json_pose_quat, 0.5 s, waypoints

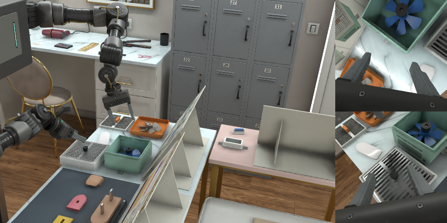R 398 44 117, 44 63 -64, 82 -57 0, 60. L 529 201 138, 35 -7 -94, -88 -36 -30, 75. Camera 1083 -1203 917, -22 87 -44, 96 27 5
{"right": {"position": [0.398, 0.044, 0.117], "rotation": [0.196, -0.803, -0.419, -0.376], "gripper": 0.060}, "left": {"position": [0.529, 0.201, 0.138], "rotation": [0.070, -0.808, 0.561, -0.165], "gripper": 0.075}}

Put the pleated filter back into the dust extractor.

{"right": {"rotation": [0.191, -0.806, -0.419, -0.372]}, "left": {"position": [0.461, 0.301, 0.140], "rotation": [0.058, -0.910, 0.286, -0.295]}}
